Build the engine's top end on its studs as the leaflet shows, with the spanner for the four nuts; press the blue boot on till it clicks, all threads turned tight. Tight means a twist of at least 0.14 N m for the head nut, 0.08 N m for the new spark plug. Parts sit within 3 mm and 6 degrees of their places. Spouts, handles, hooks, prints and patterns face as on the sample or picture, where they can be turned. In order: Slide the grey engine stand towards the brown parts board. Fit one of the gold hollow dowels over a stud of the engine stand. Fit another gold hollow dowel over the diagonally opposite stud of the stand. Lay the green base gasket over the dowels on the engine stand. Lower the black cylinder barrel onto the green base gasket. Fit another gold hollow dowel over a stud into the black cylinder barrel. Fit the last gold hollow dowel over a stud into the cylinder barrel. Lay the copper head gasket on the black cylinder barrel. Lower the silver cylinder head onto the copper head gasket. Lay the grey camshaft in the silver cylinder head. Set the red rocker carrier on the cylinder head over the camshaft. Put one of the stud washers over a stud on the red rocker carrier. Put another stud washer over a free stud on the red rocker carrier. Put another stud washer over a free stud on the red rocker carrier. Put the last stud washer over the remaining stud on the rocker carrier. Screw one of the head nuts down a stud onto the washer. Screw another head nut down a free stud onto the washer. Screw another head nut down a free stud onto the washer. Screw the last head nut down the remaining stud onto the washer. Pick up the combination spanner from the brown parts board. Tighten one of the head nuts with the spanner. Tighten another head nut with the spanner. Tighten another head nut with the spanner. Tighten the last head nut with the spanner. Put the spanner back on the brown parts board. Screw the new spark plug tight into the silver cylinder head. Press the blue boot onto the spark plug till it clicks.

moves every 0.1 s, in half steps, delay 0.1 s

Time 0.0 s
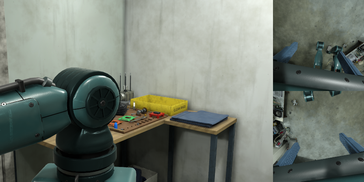C511 R570576316500600501400500508110e634535278 L490572328500600500600500492110e437531277

hold
R500498500 L500498500
R500490500e500490500 L500490500e500490500
R500478500e500478500 L500478500e500478500
R500468500e500468500 L500468500e500468500
R500462500e500462500 L500462500e500462500
R500452500e498456500 L500452500e502458500
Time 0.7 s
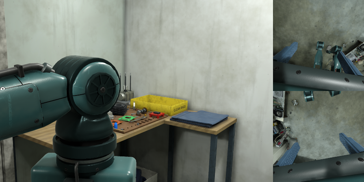C511 R570571316500600501400500508110e634529278 L490567328500600500600500492110e437525277

R500450500e498456500 L500450500e502456500
R500452500e498456500 L500454500e502456500
R500458500e500458500 L500458500e500458500
R500460500e500458500 L500458500e500458500
R500460500e500460500 L500458500e500458500
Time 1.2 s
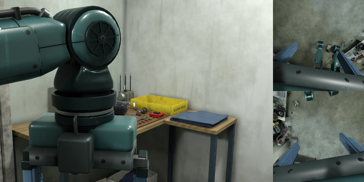C511 R570558316500600501400500508110e634517278 L490554328500600500600500492110e437513277

R500460500e500460500 L500460500e500460500
R500458500e500460500 L500460500e500460500
R500460500e500460500 L500462500e500460500
R500462500e500460500 L500462500e500460500
R500462500e500460500 L500460500e500460500
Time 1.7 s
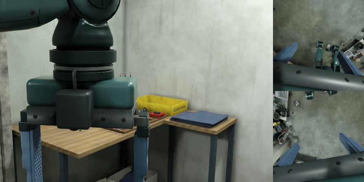C511 R570547316500600501400500508110e634506278 L490543328500600500600500492110e437502277

R500460500e500460500 L500460500e500460500
R500460500e500460500 L500460500e500460500
R500462500e500460500 L500462500e500460500
R500462500e500460500 L500462500e500460500
R500462500e500460500 L500462500e500462500
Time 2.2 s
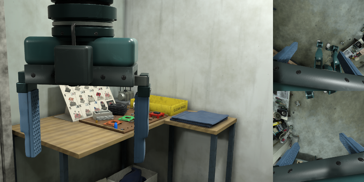C511 R570537316500600501400500508110e634497278 L490534328500600500600500492110e437494277

R500460500e500462500 L500460500e500462500
R500462500e500462500 L500462500e500462500
R500462500e500462500 L500462500e500462500
R500462500e500462500 L500462500e500462500
R500462500e502462500 L500464500e500462500
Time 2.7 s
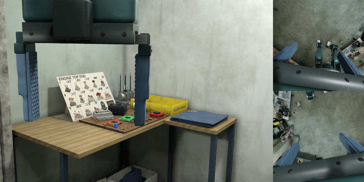C511 R570526316500600501400500508110e634485278 L490522328500600500600500492110e437481277

R500470500e502464502 L500470500e498462502
R500480500e504470503 L500480500e496470501
R500490500 L500490500
hold
hold
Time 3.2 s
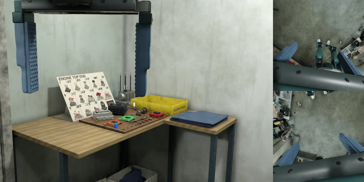C511 R570520316500600501400500508110e634479278 L490516328500600501600500492110e437475277

hold
hold
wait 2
R502502500500504502500
R504504501500510502500
R508506499497516504500e511516504
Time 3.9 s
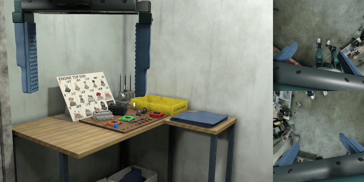C511 R570520316499600501401499510110e635479278 L490516328500600500600500492110e437475277

R510506500497522506500e517526505
R514508500497528508500e524530504
R518510501494534509500e526532502
R522514502492540509500e531536499
R526518500492546509500e533542498
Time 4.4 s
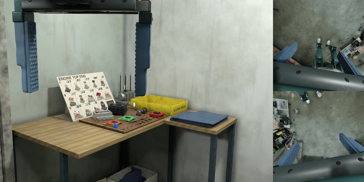C511 R573522316492600498407493535110e641487279 L490516328500600501600500492110e437475277

R531518499492550511500e535548496
R535518500490556510500e538550490
R540522501486562510500e539554486
R545524500485568507500e540556482
R549526496485574507500e541556477
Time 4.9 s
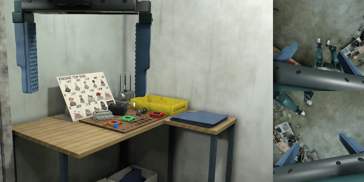C511 R583528316481598495437492578110e651501276 L490516328500600500600500492110e437476277

R554528495483578507500e542558471
R560530494481580505500e541556464
R564532491479582503500e537552460
R567532487480586501500e536550453
R569532486478588500500e535544447
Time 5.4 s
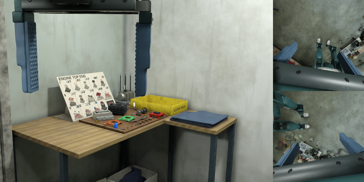C511 R597535315473596496499504600110e660513268 L490516328500600500600500492110e437475277

R572532482478590498500e532538445 Le500500500
R573530476478590496500e528534442 Le500500500
R571528474479588494500e524528441
R570526471479586492500e523520439
R570522469479584490500e518512442
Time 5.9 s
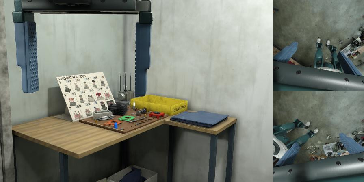C511 R618544309472596501578522559110e670524249 L490516328500600500600500492110e437476277

R569518465482582489500e516506440
R565516464484578487500e514500442
R559512465486574487500e508498451
R554508467488570488500e505494456
R550506468490564486500e505490456
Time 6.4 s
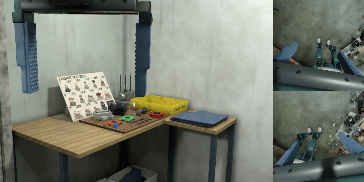C511 R634548301482598502598518495110e673525237 L490516328500600500600500492110e437475277

R544504469490558486500e502490462
R537500472492550488500
R532498477494544489500
R528498480496538489500
R523498482497530491500
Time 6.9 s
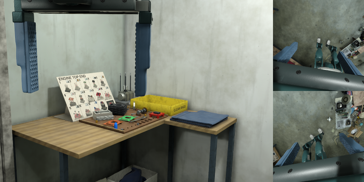C511 R647549293495600501581504442110e674521226 L490516328500600500600500492110e437475277

R517498487499522492500
R512498492499516494500
R507498495498508498500
hold
R500500500500500500500
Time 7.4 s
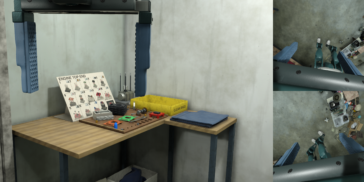C511 R650548290500600500571500430110e674519223 L490516328500600500600500492110e437475277

hold
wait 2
B505499502
B512498506
B520497511
B528496515
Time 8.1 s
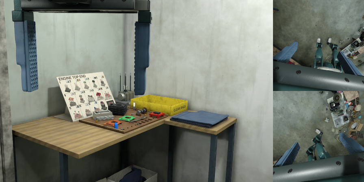C511 R650548292500600500572500430110e675519227 L490516329500600501600500493110e437475278

B536495519
B543494523
B549494526
B554493529
B559492531
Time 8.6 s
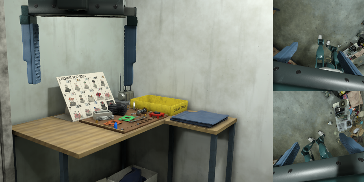C511 R648548325500600500577500437110e678519266 L485516348500600501600500502110e436475294

B563492533
B567492535
B569492537
B571491538
B571491538
